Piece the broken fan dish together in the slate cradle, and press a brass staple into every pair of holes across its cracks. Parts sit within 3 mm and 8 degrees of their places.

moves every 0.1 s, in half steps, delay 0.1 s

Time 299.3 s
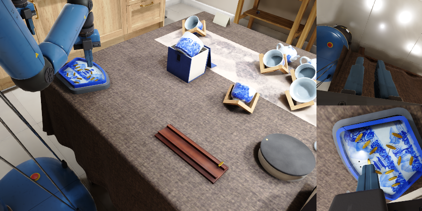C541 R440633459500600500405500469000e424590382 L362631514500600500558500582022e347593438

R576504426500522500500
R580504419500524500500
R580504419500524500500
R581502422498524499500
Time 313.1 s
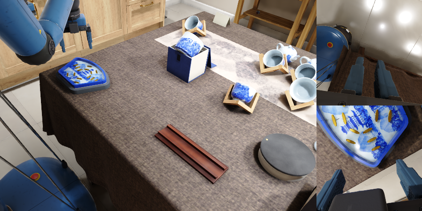C541 R423627480500600500406500467093e421582401 L362631514500600500558500582022e347593438

R500460500e500462500 L500458500e500462500
R498450499e500458500 L500450500e501458503
R498450499e500458500 L500450500e501458503
R500456500e500458500 L499456497e500458500
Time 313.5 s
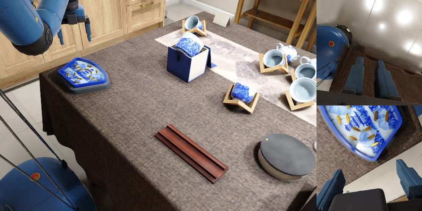C541 R423616480500600500406500467093e421572402 L362620514500600500558500582022e347583438

R500462500e500460500 L499462497e499460497
R500470500e499462497 L500470500e499460497
R501484498e499474497 L500484500e499472497
hold
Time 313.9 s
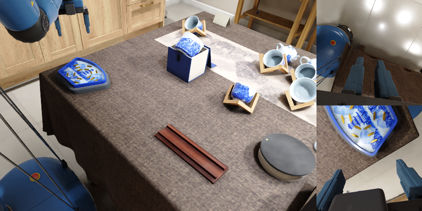C541 R423610480500600500406500467093e421564401 L362614514500600500558500582022e347575438

R500500500
hold
hold
hold
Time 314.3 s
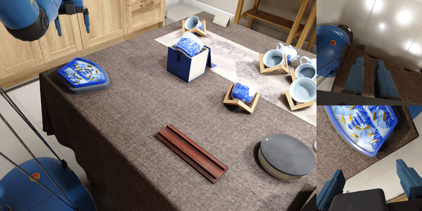C541 R423610480500600500406500467093e421564401 L362614514500600500558500582022e347575438

hold
hold
hold
hold
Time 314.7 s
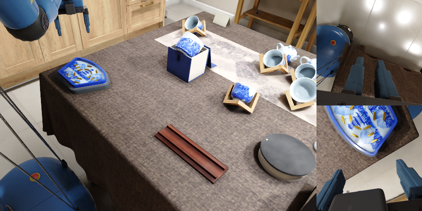C541 R423610480500600500406500467093e421564401 L362614514500600500558500582022e347575438

hold
hold
hold
hold
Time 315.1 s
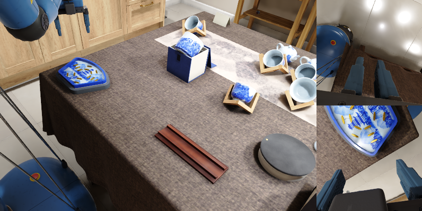C541 R423610480500600500406500467093e421564401 L362614514500600500558500582022e347575438

done
